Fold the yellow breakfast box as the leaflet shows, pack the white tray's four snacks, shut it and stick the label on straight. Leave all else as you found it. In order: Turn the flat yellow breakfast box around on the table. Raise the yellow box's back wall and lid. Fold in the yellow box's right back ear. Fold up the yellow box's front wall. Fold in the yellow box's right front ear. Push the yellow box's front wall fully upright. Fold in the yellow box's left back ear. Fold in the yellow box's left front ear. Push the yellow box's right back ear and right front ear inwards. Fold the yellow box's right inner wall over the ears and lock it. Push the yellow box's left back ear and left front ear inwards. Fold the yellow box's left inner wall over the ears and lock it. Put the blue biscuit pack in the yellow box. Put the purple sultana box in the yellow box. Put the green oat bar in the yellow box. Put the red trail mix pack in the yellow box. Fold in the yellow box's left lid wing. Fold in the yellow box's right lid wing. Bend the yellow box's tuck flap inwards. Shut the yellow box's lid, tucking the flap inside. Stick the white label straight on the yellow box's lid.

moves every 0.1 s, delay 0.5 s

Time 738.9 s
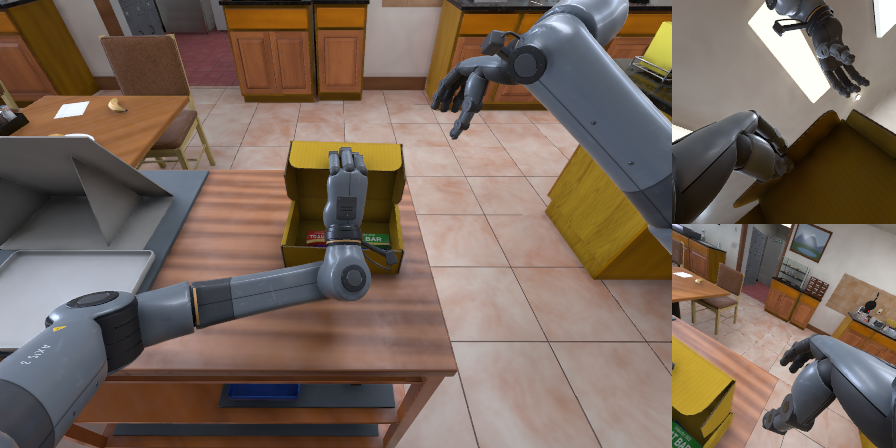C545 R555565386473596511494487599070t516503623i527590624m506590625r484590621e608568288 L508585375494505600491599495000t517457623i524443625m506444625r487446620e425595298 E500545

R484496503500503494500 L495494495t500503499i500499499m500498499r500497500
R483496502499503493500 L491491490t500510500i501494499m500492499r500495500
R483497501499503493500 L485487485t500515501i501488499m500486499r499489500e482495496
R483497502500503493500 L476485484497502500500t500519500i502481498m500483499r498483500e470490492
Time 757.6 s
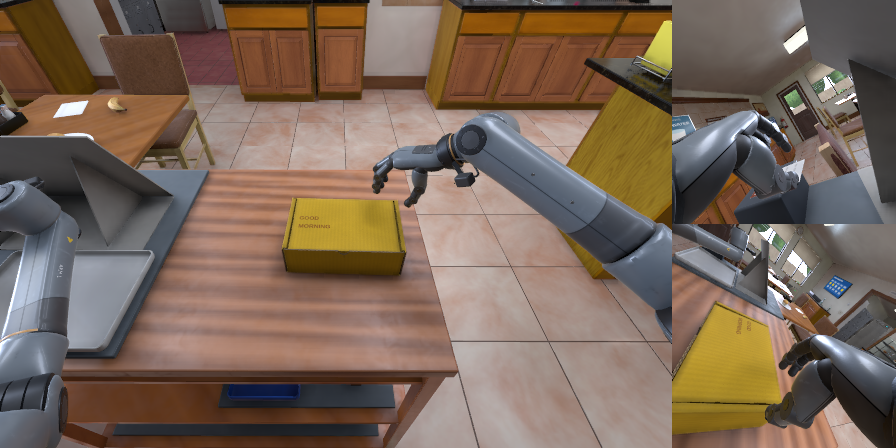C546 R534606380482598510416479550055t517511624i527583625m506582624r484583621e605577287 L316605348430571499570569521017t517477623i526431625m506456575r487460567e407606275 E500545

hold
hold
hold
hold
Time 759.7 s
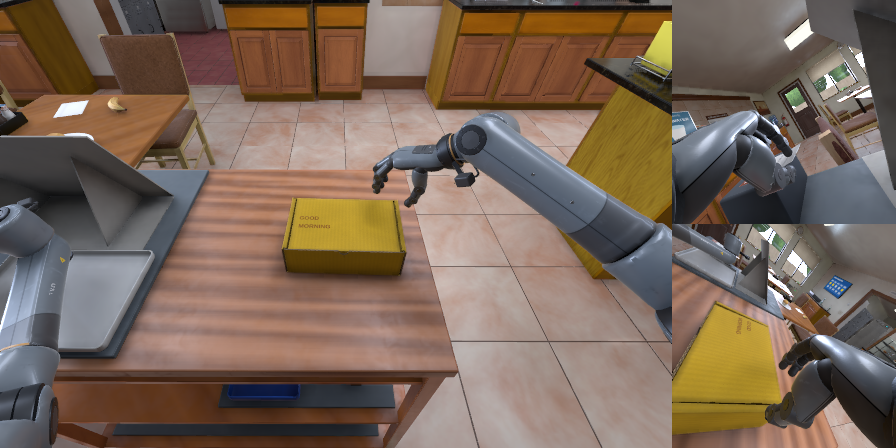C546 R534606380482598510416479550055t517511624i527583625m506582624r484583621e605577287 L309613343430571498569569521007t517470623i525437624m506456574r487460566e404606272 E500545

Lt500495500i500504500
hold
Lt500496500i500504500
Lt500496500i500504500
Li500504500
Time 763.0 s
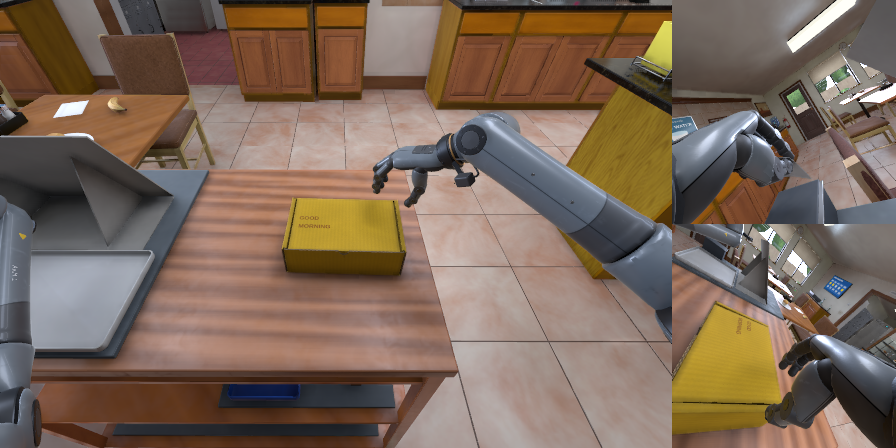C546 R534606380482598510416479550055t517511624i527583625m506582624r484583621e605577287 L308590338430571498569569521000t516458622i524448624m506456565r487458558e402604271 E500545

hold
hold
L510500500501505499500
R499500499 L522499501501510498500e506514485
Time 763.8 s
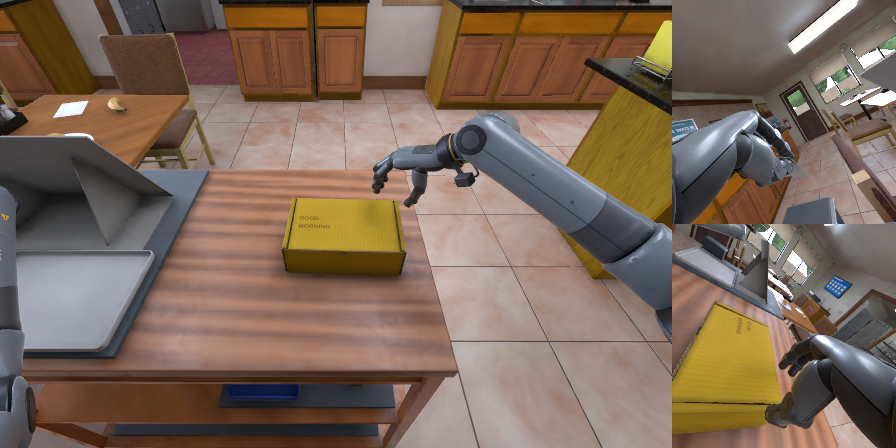C546 R534606380482598510416479550055t517511624i527583625m506582624r484583621e605577287 L308582338430571499570569521000t516458622i524448624m506456565r487458558e400602273 E500545

L551499504503522494500t502493497i499509496e516517480
L551499505503523494500t502491497i499510496m500500499e516514480
L551499505503523495500t503491497i499510496r500500499e514512481
L550499505503523495500e513510482
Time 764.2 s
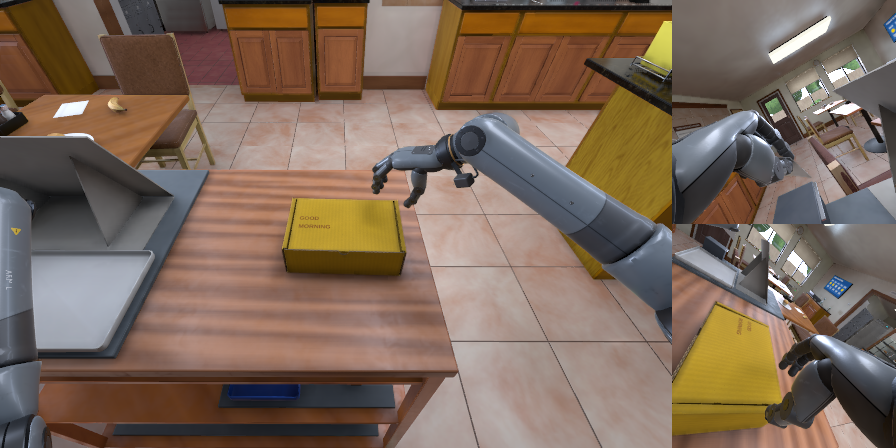C546 R534606380482598510416479550055t517511624i527583625m506582624r484583621e605577287 L325582339436575518576564504000t517458622i524448624m506456565r487458558e405610265 E500545

L550500505503523494500e511508483
L550499506503523495500t503491497e509506484
L550500506502522495500e508505486
L550500506502523495500e507504487
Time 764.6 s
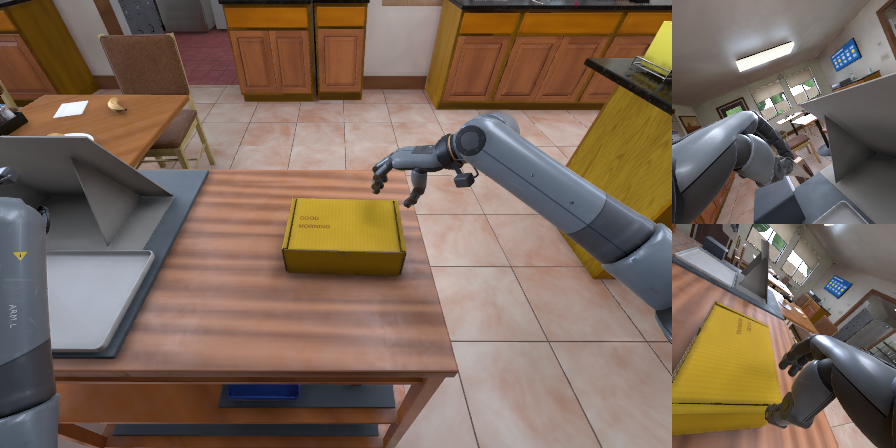C546 R534606380482598510416479550055t517511624i527583625m506582624r484583621e605577287 L347582341452578540579559481000t516458622i524448624m506455564r486457557e412618255 E500545

L549500507503523494500e506503488
L550500507503523494500e504502489
L550500507503523494500
L549500508503523494500
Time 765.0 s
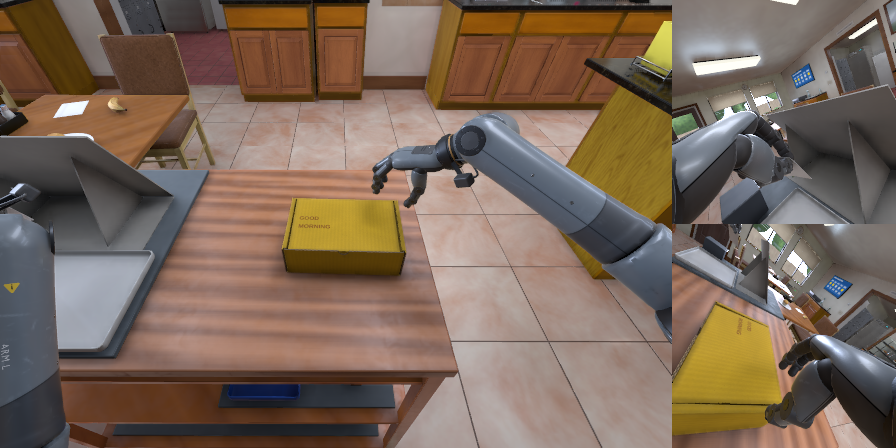C546 R534606380482598510416479550055t517511624i527583625m506582624r484583621e605577287 L373582344477579557571554454000t516458622i524448624m506455564r486457556e417622246 E500545

L549503508503523495500
L550505508503523495500
L550507509503523494500
L549509509503523494500
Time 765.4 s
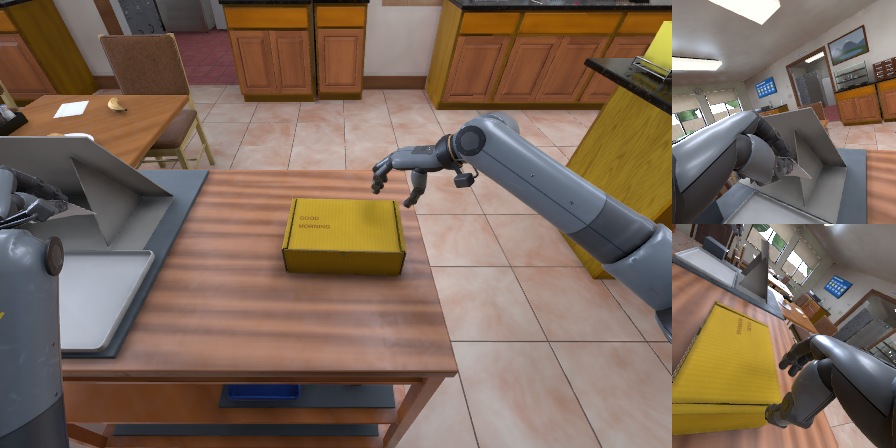C546 R534606380482598510416479550055t517511624i527583625m506582624r484583621e605577287 L395582347503578563556551435000t516458622i524448624m506455564r486457556e420623241 E500545

L549510509503523495500
L549510509502523495500
L550510509502523494500
L550510510503523494500
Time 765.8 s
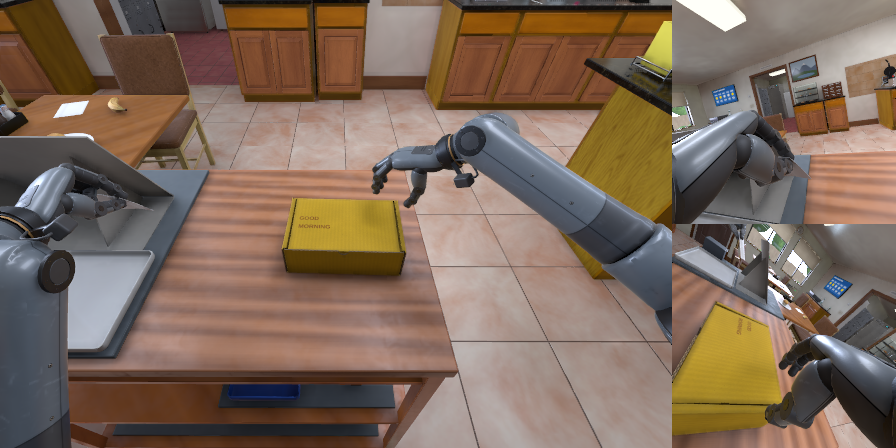C546 R534606380482598510416479550055t517511624i527583625m506582624r484583621e605577287 L415583349527574561538550422000t516458622i524448624m506455564r486457556e421624238 E500545

L551510510503523495500
L550510510503523495500
L551510510503523494500
L551510510502523494500e504498527
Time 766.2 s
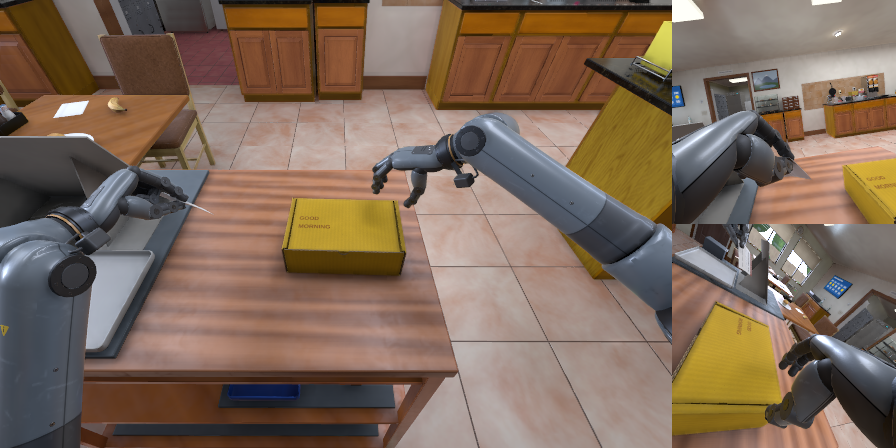C546 R534606380482598510416479550055t517511624i527583625m506582624r484583621e605577287 L440588352554569548511551415000t516458622i524448624m506455564r486457556e420624238 E500545

L552510511502523495500e508498532
L553509511503523495500
L553510510503522495500
L552510510503522495500
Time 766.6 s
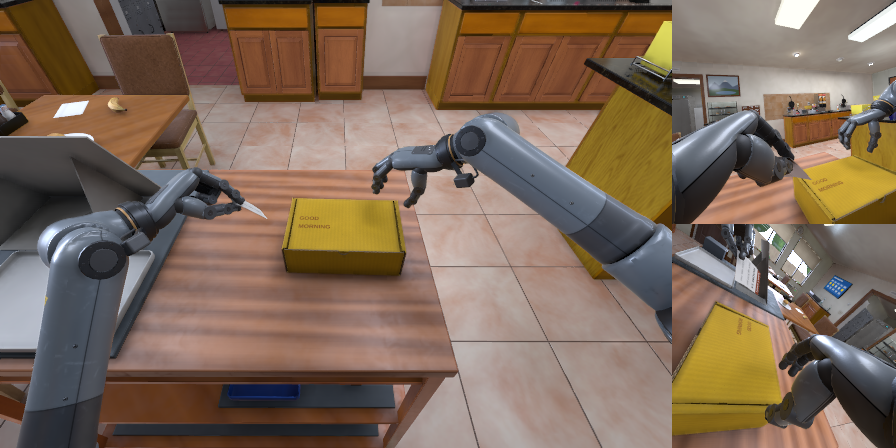C546 R534606380482598510416479550055t517511624i527583625m506582624r484583621e605577287 L463592355573562529487555417000t516458622i524448624m506455564r486457556e419623245 E500545

R499499499500499498500 L551510510502522495500
R498499498498498494500 L546511509502520496500
R492499495495495487500 L533514506502514497500
R487499492493492481500 L516517503501507498500
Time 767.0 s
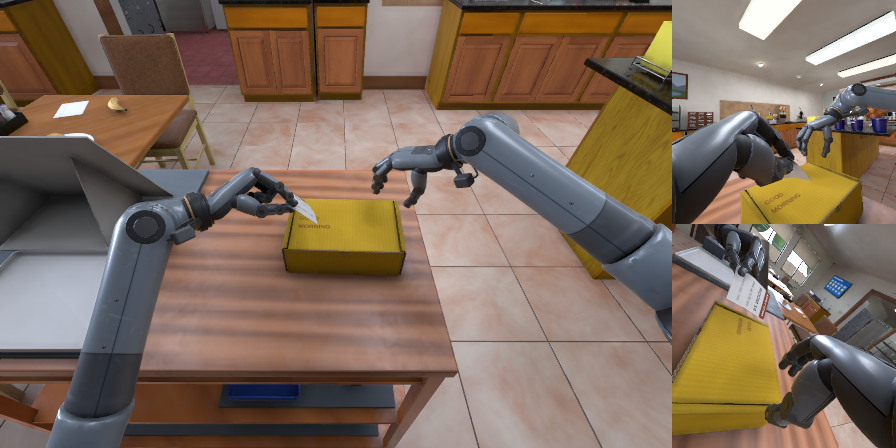C546 R534606380482598510416479550055t517511624i527583625m506582624r484583621e605577287 L483595357583556508467559426000t516458622i524448624m506455564r486457556e422622256 E500545

R486498491493492481500 L505519501
R488498492494494484500 L500519500
R494499495497496490500 L500516500
L501511500
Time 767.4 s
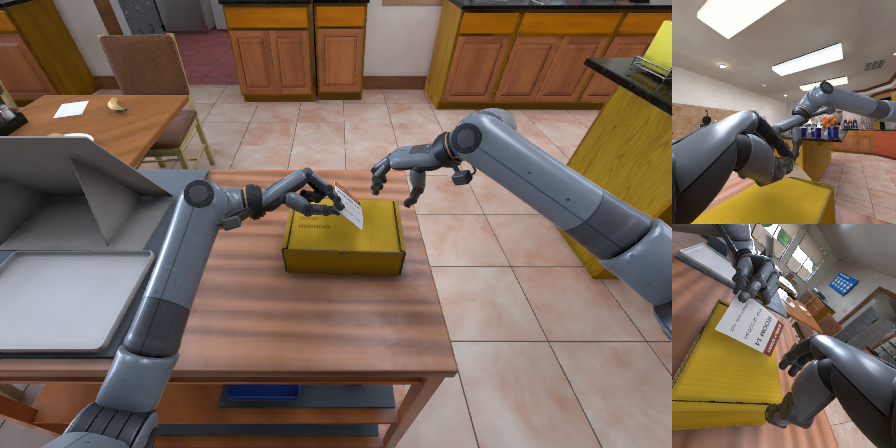C546 R533606379491599506413489547055t517511624i527583625m506582624r484583621e603574290 L504601360585550482450564442000t516458622i524448624m506455564r486457556e431618273 E500545

L501506500
hold
Lt504491497i499511495
hold
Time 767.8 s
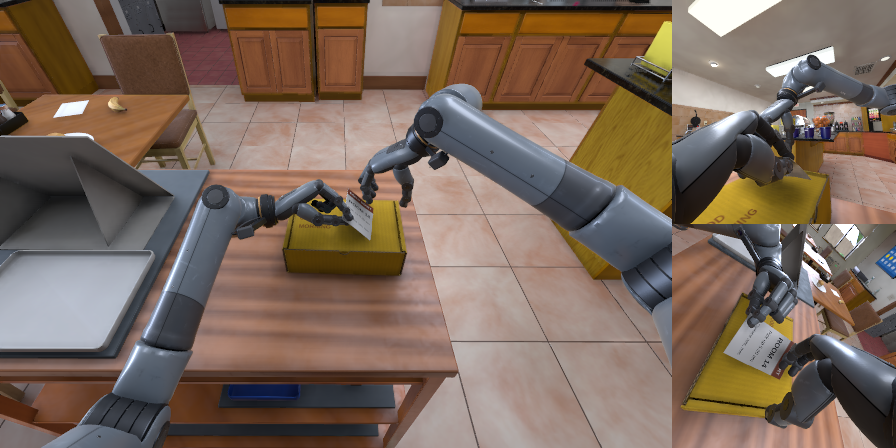C546 R530606376513599498409513539055t517511624i527583625m506582624r484583621e597570297 L506608360585549481450565443000t516458622i524448624m506455564r486457556e433618274 E500545

hold
R499502500 L499500500
R498503500 L499501501500499500500
R498503499 L498502502500498500500
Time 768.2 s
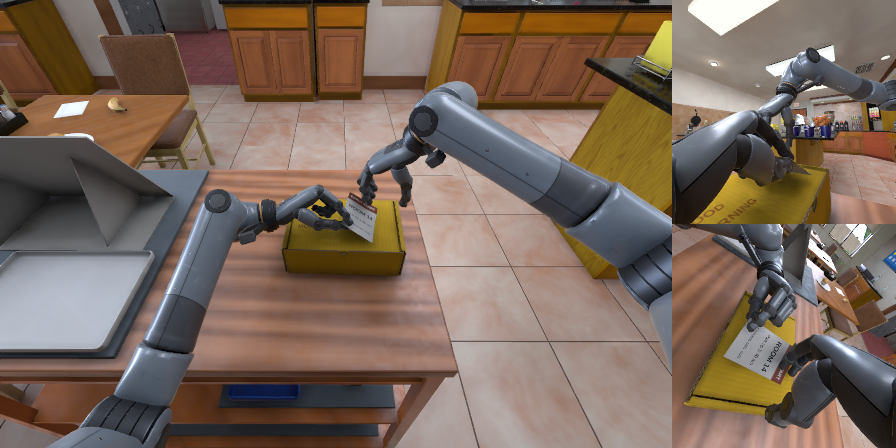C546 R530606376514599498409514539055t517511624i527583625m506582624r484583621e596569298 L506610360585549481450564443000t516458622i524448624m506455564r486457556e433618273 E500545

R499502500 L497502502500497500500
R499501500
L499501501
L499501501500499500500
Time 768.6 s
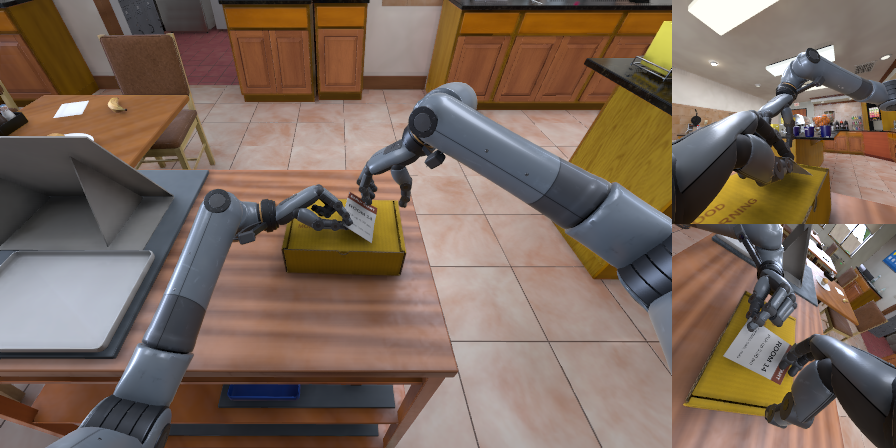C546 R529607376514599498409514539055t517511624i527583625m506582624r484583621e596569298 L506610360585549481450564442000t517458622i524449624m506455564r486457556e433618273 E500545

hold
hold
hold
hold
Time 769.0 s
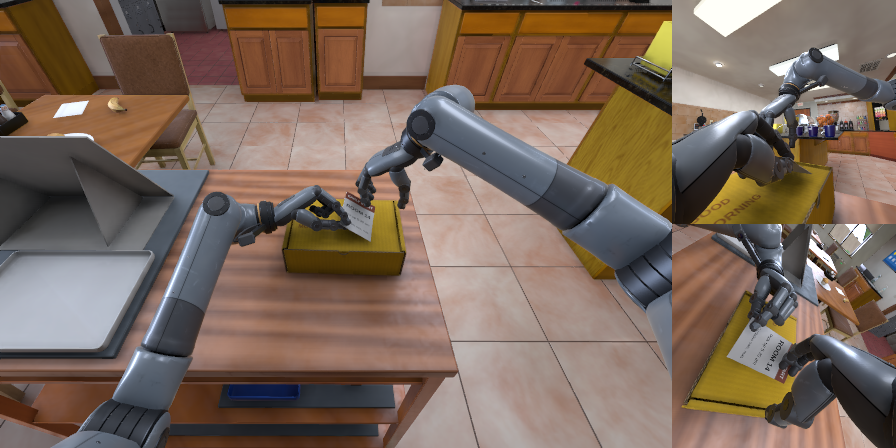C546 R529607376514599498409514539055t517511624i527583625m506582624r484583621e596570298 L505611361585549483451564441000t517458622i524449624m506455564r486457556e433619272 E500545

hold
hold
L500500499
hold
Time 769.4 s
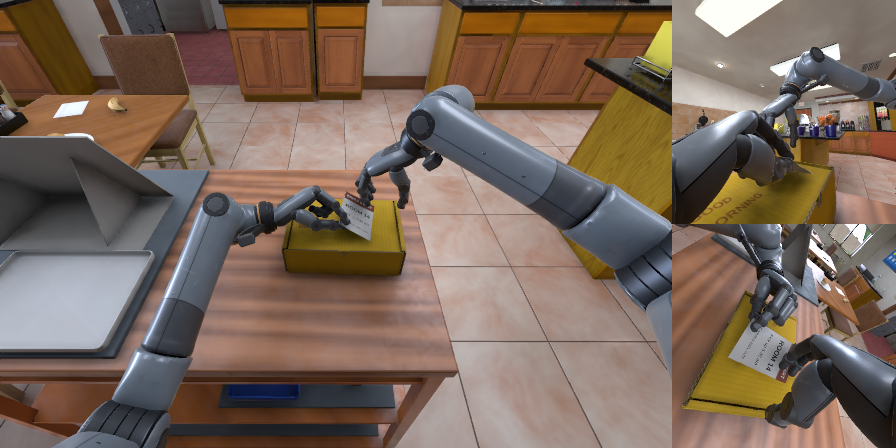C546 R529607376514599498409514539055t517511624i527583625m506582624r484583621e596570298 L505611361586549484452564441000t517458622i524449624m506455564r486457556e433619272 E500545

hold
hold
L500501500
R500501500 L499502500
R498504500 L498503500
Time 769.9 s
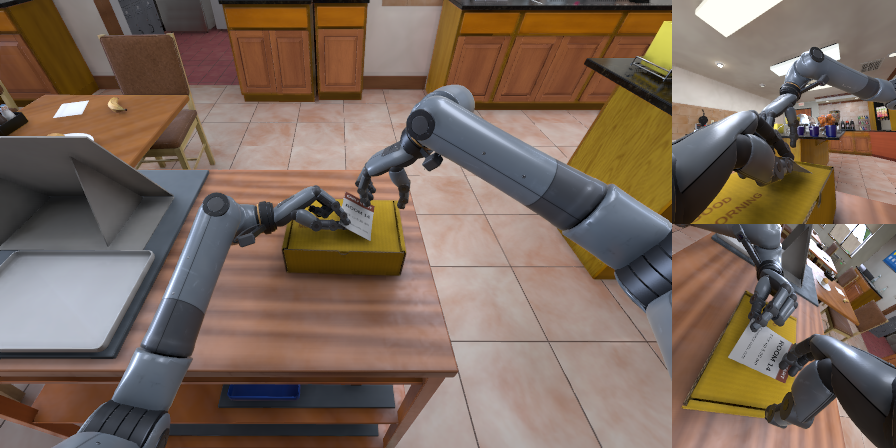C546 R529607376514599498409514539055t517511624i527583625m506582624r484583621e596570298 L505611361586549484452564441000t517458622i524449624m506455564r486457556e433619272 E500545

R495507500e499499501 L498504500
R494508500 L498505500
R494509500 L498504500
R494510499 L499502500
R496509500
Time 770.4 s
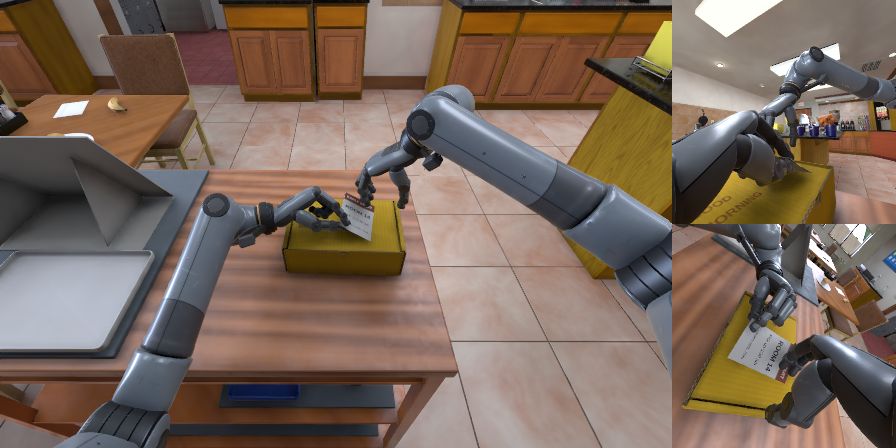C546 R529607376514599498409514539055t517511624i527583625m506582624r484583621e596570298 L505612361586549484452564441000t517458622i524449624m506455564r486457556e433619271 E500545

R497507500 L500500500
R499505500
R500505500 Lt503493497i499509496
Lt503497499i499505498
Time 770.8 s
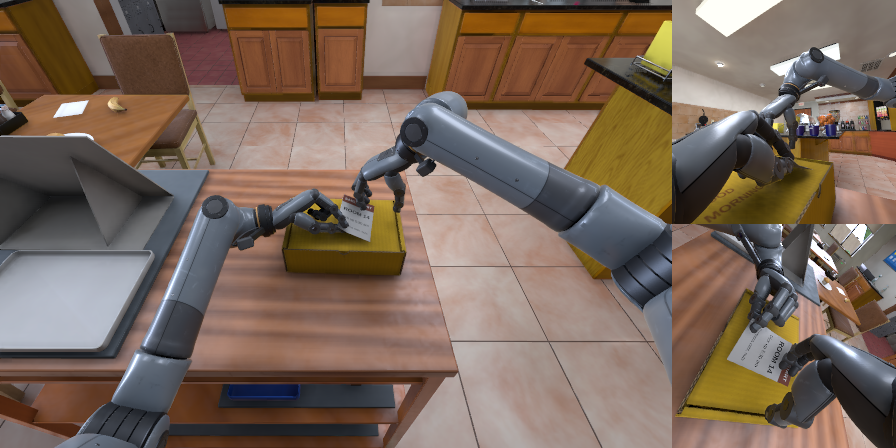C546 R526611376514599498409514539055t517511624i527583625m506582624r484583621e594570298 L504613361586549484452564441000t517458622i524449624m506455564r486457556e433619271 E500545

Lt503498500i500504499r500500501
Ri500503500 Lt503496499i499505498m500500501
Lt503497499i500504498
Lr500501501
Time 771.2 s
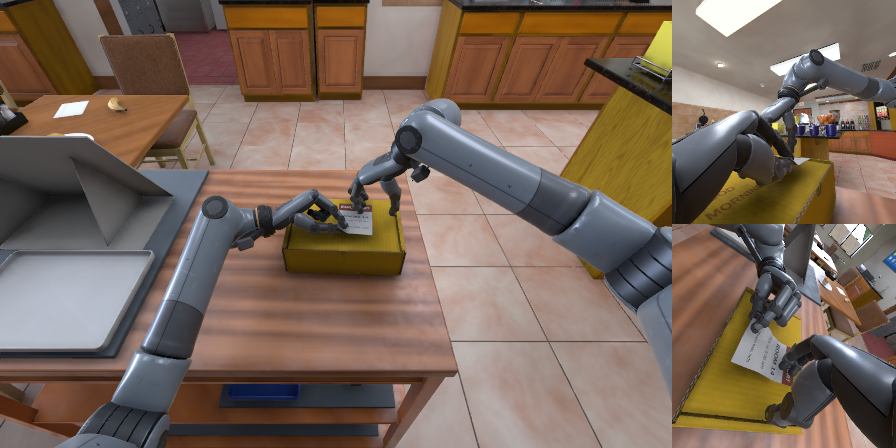C546 R525613376514599498409513539054t517511624i527581625m506582624r484583621e594571299 L504614361586549484452564441000t517458622i524449624m506455564r486457556e433619271 E500545

Ri500504500 L501500499500499500500m500500501e495500498
L501500498500497500500t503496499i499506498
Ri500505500m500501501 L501500498500496500500i500505498
L502500499500497500500t503495499i499507498r500499500
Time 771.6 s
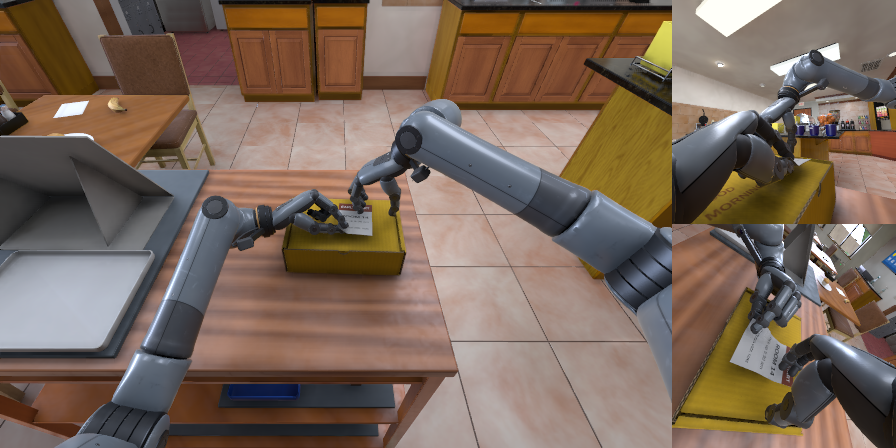C546 R525613376513599499409513539054t517511624i527581625m506582624r484583621e594571299 L504614361586549484452564441000t517459623i524448624m506455564r486457557e433619271 E500545

L502500499500498500500t503494498i499508497m500500499r500499499
Lt502495499i499506498m500500498
Ri500505501 Lt503497499i500504498m500500499
Lr500500501
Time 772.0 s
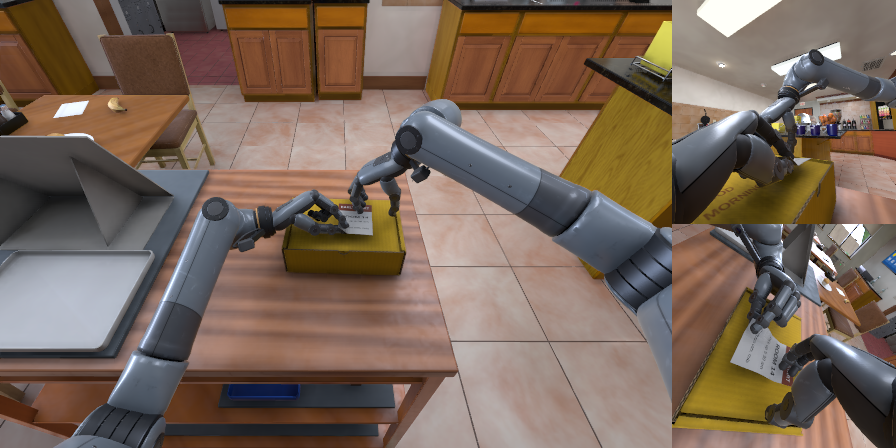C546 R525613376513599498409513539054t517511624i527581624m506582624r484583621e594571299 L504614361586550487453564439000t517459622i524448624m506455565r487458558e432620269 E500545

Lm500500501
Lt500503501i500497500
Ri501506500 Lt500505502
Lt500507502
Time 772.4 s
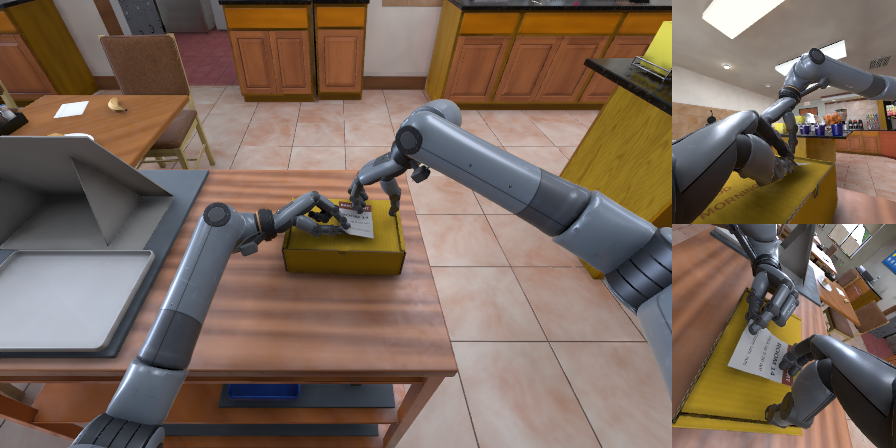C545 R525613376513599499409513539055t517511624i527581624m506583625r484583621e594571299 L504613360586550489455565438000t517459623i524448624m506455565r486457557e432620269 E500545

Lt500506502i500497500
Rm500499500 Li500497500
Rm500499499 Lt501501500
Lt501499499i500497500
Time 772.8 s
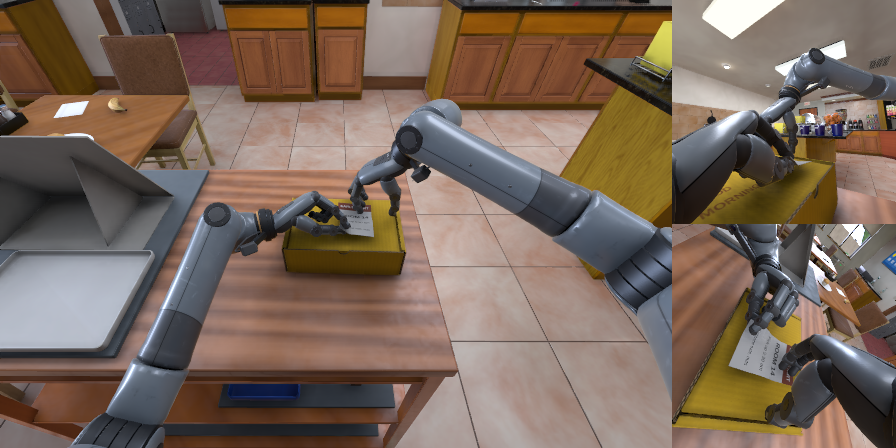C545 R525613376513599499409513539055t517511624i527581625m506583625r484583621e594571299 L505613360586550489455565438000t517459623i524447624m506455565r486457558e432620269 E500545

Li500497500
R500505500i501506500 Lt502497499
Lt502495498i500497500
Lt503492498i501496501
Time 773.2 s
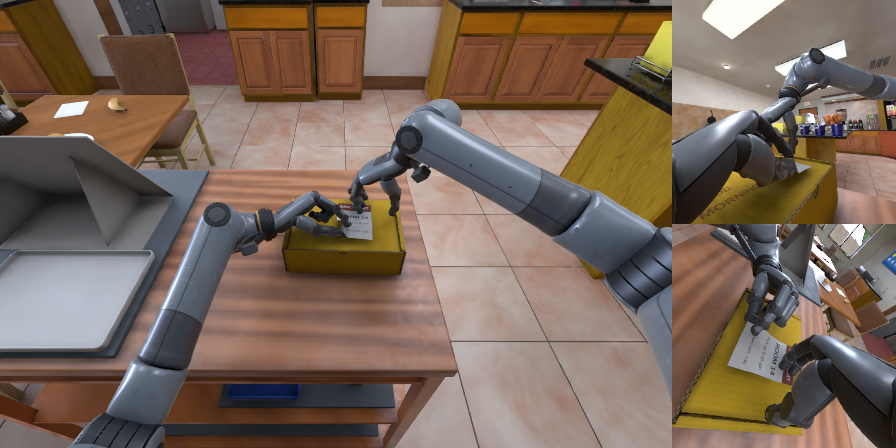C545 R525613376513599499409513538055t517511624i527582625m506583625r484583621e594571299 L505613360586550489455565438000t516465625i524443624m506455565r486457558e432620269 E500545

Lt502492498i500496501
Li501496501
Lt500499500i500496500
Ri501506499 Lt499504502
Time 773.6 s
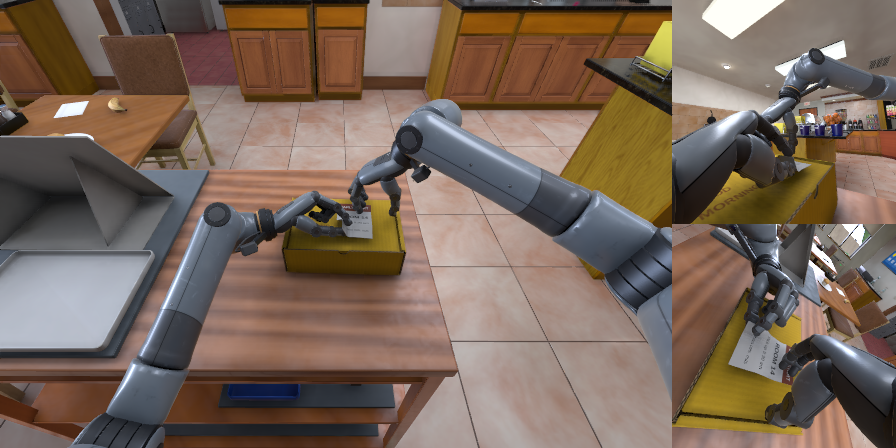C545 R525613376513599499409513539055t517511624i527582625m506582624r484583621e594571299 L505613360586550489455565438000t517462623i525440624m506455565r486457558e432620269 E500545

L500501502t498510503i500497500
Lt498513503i501495500
L499501502t498511502
Ri500505501 Lt499508501i501495500
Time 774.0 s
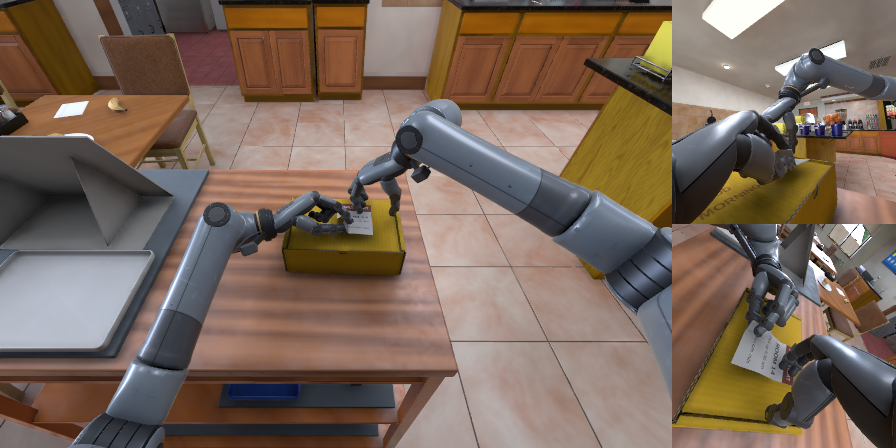C545 R525613376513599499409513539055t517511624i527582625m506582624r484583621e594571299 L504613360586550489455565438000t519454621i525435625m506455565r486457558e432620269 E500545

Lt500501500i500494501
Lt502495499i501494501
L500500498t503490498
L500501495t502489498i500497500
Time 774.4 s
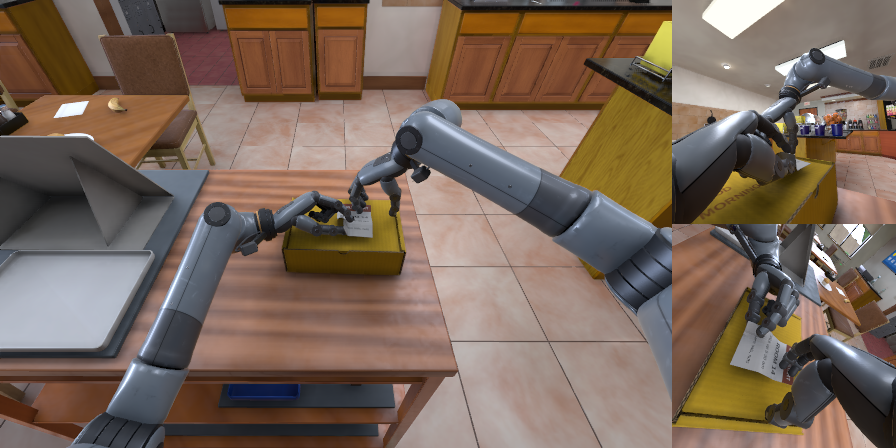C545 R525613376513599498409513539055t517511624i527583624m506582624r484583621e594571299 L504614361586550489455565438005t517464624i526431625m506455565r486457558e432620269 E500545

L499501490t503489497
L499500485
Ri500504500 L499500481t502500500
L498499479t501506501
